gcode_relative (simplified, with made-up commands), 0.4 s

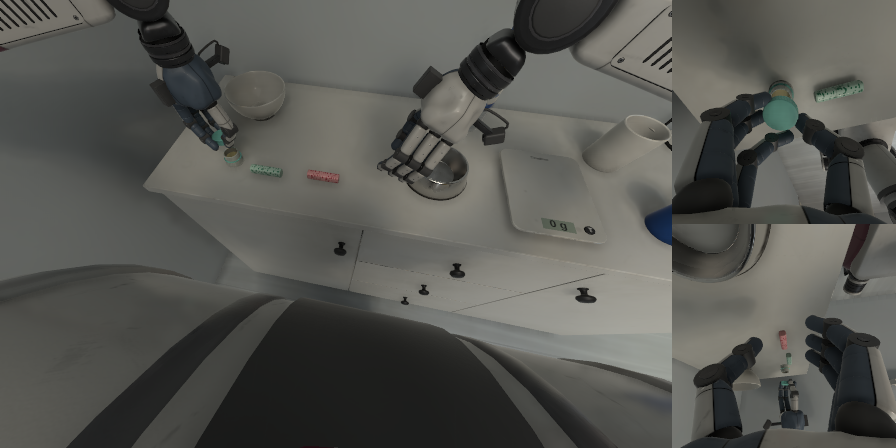R 554 -36 105, -5 44 -90, -100 0 5, 50, tips 0 -35 145, 23 33 147, 0 33 146, -23 33 147. L 560 321 78, 0 0 -100, -35 -94 0, 31, tips 0 21 143, 23 -23 147, 0 -28 147, -23 7 141. Camera 244 13 404, 45 9 -89, 20 -98 0

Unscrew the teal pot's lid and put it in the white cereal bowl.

T1 G91 G1 X0.0 Y0.0 Z0.0 A0.0 B0.0 C0.0 S49.8
T2 G91 G1 X53.0 Y-2.2 Z18.3 A1.2 B-0.6 C0.0 S15.6
T2 M100 (thumb) 0.0 -1.1 -0.9
